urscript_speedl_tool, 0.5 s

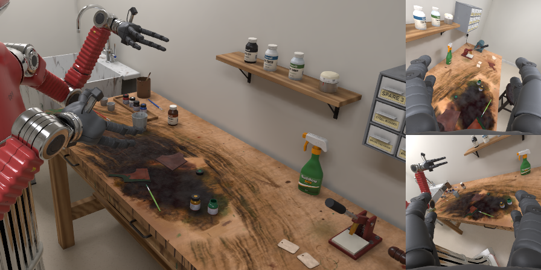R -189 409 888, 34 26 91, 80 42 -42, 126, tips 18 -74 147, 18 74 147, -18 74 147, -18 -74 147. L -162 401 1529, 81 18 -56, -52 -23 -82, 126, tips 18 74 147, 18 -74 147, -18 -74 147, -18 74 147. Camera 874, 2 45 89, 100 -5 0

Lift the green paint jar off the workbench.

speedl(in_tool([-0.028, 0.053, 0.046, -0.06, 0.05, -0.08]), a=5) # right
rq_move(27) # right
set_thumb([0.000, 0.023, 0.000]) # right
set_index([0.000, -0.022, 0.000]) # right
set_middle([0.000, -0.022, 0.000]) # right
set_ring([0.000, 0.021, 0.000]) # right
speedl(in_tool([-0.038, 0.025, 0.094, 0.13, -0.18, -0.06]), a=5) # left
rq_move(28) # left
set_thumb([0.000, -0.023, 0.000]) # left
set_index([0.000, 0.023, 0.000]) # left
set_middle([0.000, 0.023, 0.000]) # left
set_ring([0.000, -0.023, 0.000]) # left
